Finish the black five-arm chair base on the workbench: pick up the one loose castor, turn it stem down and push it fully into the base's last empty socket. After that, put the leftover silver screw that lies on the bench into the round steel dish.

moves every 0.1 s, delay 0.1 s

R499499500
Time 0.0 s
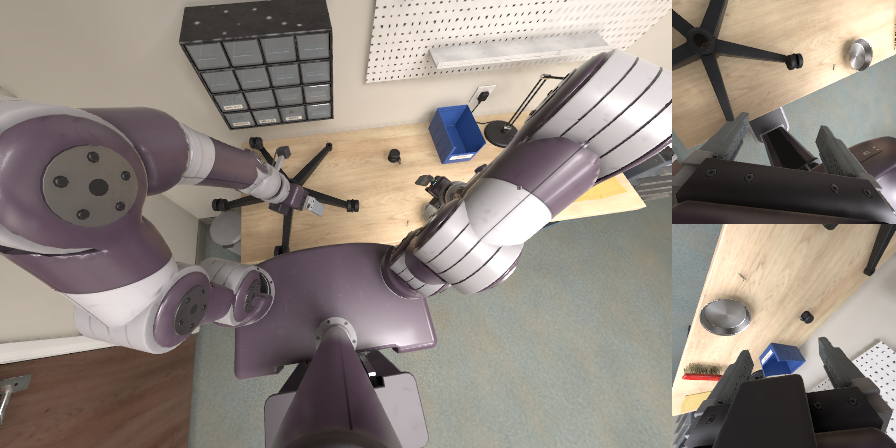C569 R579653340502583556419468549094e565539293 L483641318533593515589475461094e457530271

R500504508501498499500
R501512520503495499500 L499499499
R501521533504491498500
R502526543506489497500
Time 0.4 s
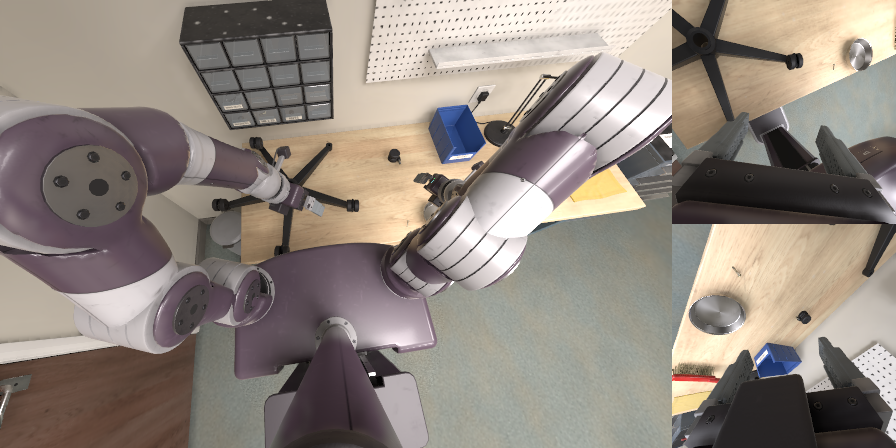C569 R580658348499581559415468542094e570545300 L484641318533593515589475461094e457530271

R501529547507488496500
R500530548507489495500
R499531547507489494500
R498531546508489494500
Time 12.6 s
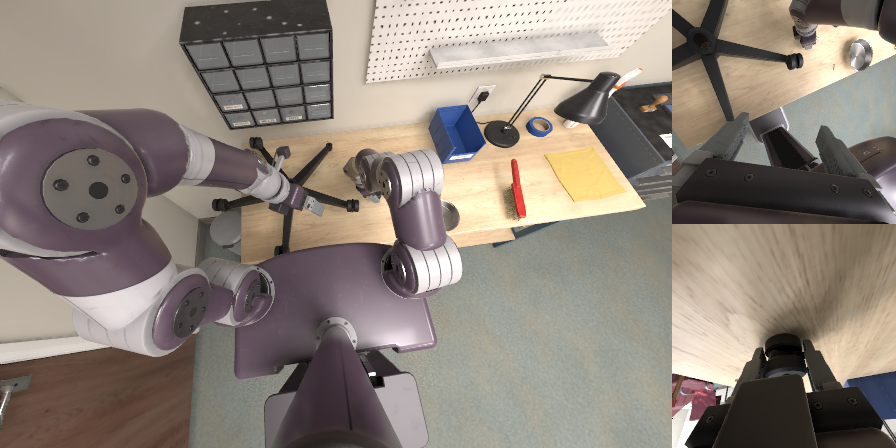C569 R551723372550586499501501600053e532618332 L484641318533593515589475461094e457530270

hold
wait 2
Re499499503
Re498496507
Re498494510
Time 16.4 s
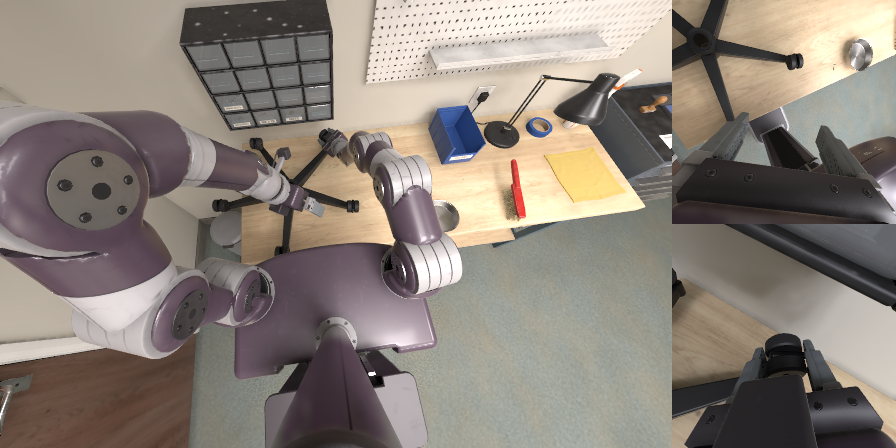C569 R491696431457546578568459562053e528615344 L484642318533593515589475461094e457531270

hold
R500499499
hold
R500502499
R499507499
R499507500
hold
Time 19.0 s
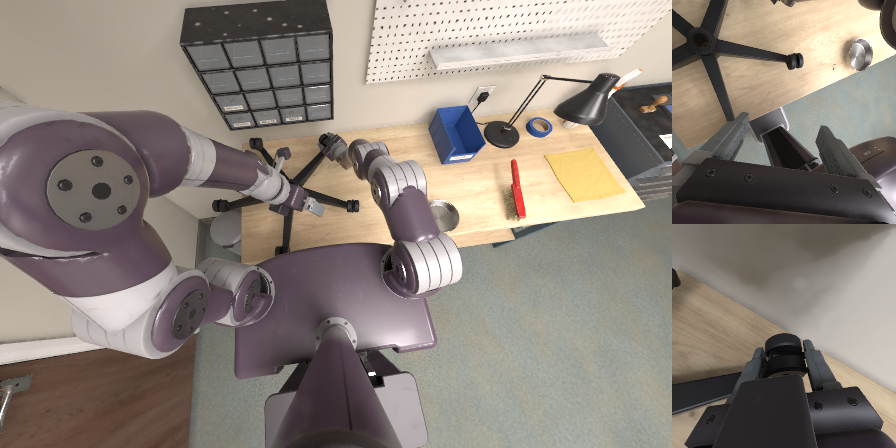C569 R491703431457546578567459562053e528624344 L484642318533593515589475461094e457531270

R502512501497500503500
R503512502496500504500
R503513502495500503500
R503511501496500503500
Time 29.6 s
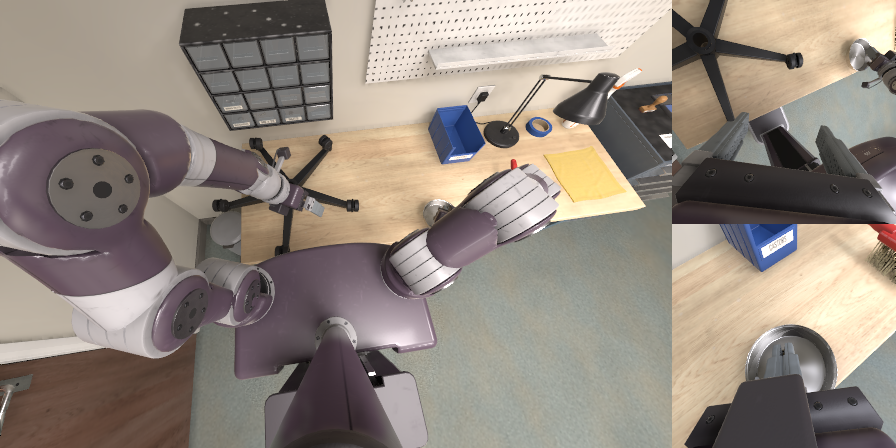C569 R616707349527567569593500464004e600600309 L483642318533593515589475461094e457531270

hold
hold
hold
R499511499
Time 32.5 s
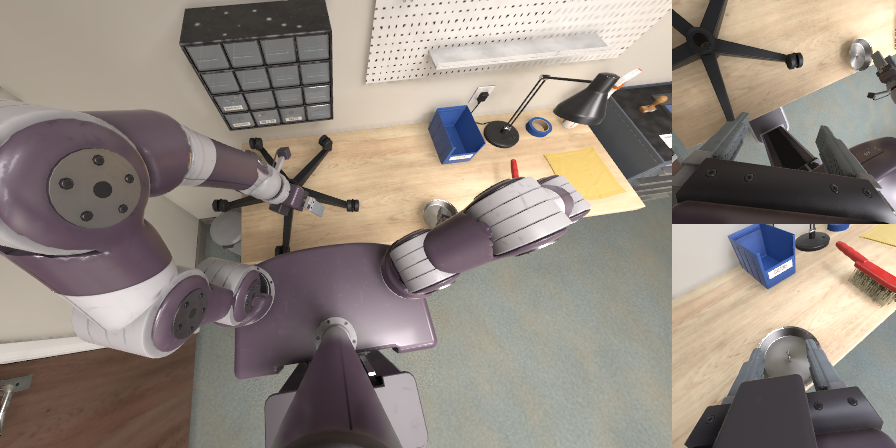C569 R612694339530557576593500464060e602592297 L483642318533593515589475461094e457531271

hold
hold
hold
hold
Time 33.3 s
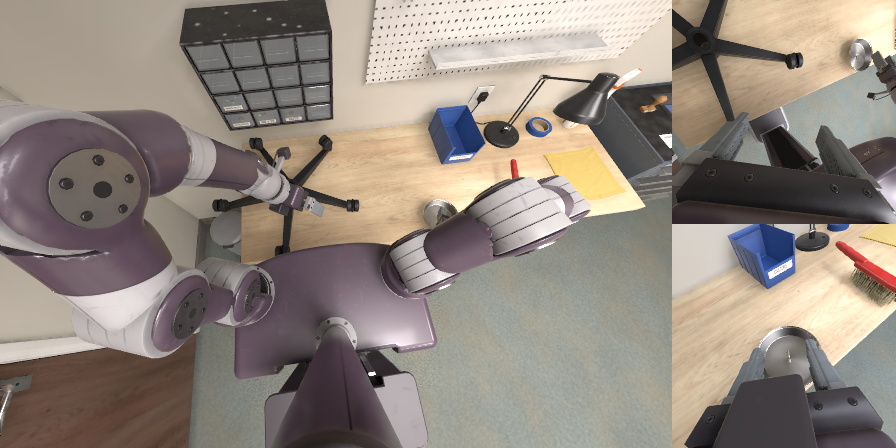C569 R612694339530557576593500464060e602592297 L483642318533593515589475461094e457531271

done
